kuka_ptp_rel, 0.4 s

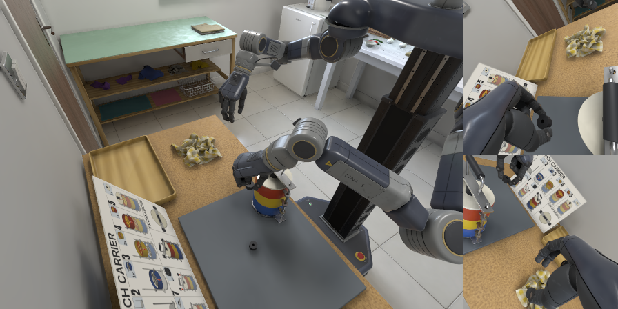R joints 86 66 -76 118 75 -76 -1, 417 -288 227, 0 0 -100, 90 44 0, 44, tips 16 17 125, 24 76 126, 6 77 126, -10 40 66, -22 39 59. L joints 19 62 -64 86 57 -74 1, 527 -21 200, 0 0 -100, -60 80 0, 11, tips 15 -27 124, 16 -59 125, 7 -45 63, -10 -42 56, -22 -41 51. Torso joints 579. Base. Camera 782 318 707, -37 -62 -69, -87 49 2

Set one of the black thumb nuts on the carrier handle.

R: PTP_REL {A1 -0.04, A2 0.08, A3 0.10, A4 0.00, A5 0.09, A6 -0.05, A7 0.04}
L: PTP_REL {A1 -5.55, A2 5.87, A3 1.34, A4 7.34, A5 -8.02, A6 -10.46, A7 25.98}
L: GRIP(0.0)
